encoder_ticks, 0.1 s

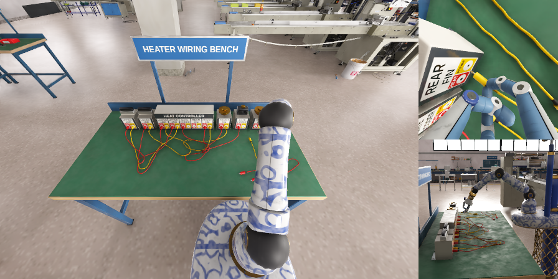R joints 6 49 -25 84 54 34 119, 674 -205 49, 45 -1 -89, -89 -1 -45, 13, tips 0 27 99, 8 1 142, -8 3 144. Torso joints 540. Base. Head 0 49. Camera 18 151 712, 66 0 -75, 0 -100 0
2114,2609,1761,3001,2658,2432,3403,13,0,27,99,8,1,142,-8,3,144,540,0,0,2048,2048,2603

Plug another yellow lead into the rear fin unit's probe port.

2113,2612,1759,2998,2658,2432,3407,0,0,27,99,-3,-1,137,2,0,138,540,0,0,2048,2048,2603
